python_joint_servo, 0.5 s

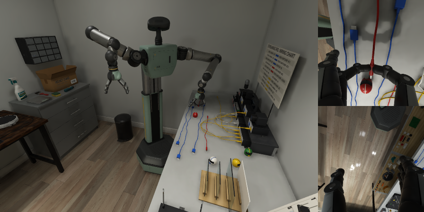R joints 32 130 -27 136 -72 31 56, 270 -469 367, 0 0 -100, 42 91 0, 126, tips 0 -75 145, 23 74 147, 0 74 147, -23 74 147. L joints 72 64 -105 127 -69 -22 10, 318 284 58, -6 -2 -100, 75 66 -5, 1, tips 0 12 127, 23 -80 145, 0 -7 129, -23 -84 143. Torso joints 817. Base. Camera 1285 -699 764, -77 43 -46, 50 87 -2
right.servo_j([0.551, 2.268, -0.464, 2.375, -1.251, 0.534, 0.978])
right.gripper.move(0.126)
right.move_thumb(0.000, -0.075, 0.145)
right.move_index(0.023, 0.074, 0.147)
right.move_middle(0.000, 0.074, 0.147)
right.move_ring(-0.023, 0.074, 0.147)
left.servo_j([1.255, 1.125, -1.838, 2.217, -1.203, -0.378, 0.182])
left.gripper.move(0.001)
left.move_thumb(0.000, 0.012, 0.127)
left.move_index(0.023, -0.080, 0.145)
left.move_middle(0.000, -0.007, 0.129)
left.move_ring(-0.023, -0.084, 0.143)
torso.move(0.817)
base.move(0.000, 0.000, 0.000)

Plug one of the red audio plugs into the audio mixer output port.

right.servo_j([0.553, 2.269, -0.465, 2.377, -1.251, 0.534, 0.978])
left.servo_j([1.374, 1.285, -1.711, 2.108, -1.292, -0.079, 0.289])
left.gripper.move(0.000)
left.move_thumb(0.000, -0.007, 0.113)
left.move_middle(0.000, 0.023, 0.102)
left.move_ring(-0.023, -0.089, 0.140)
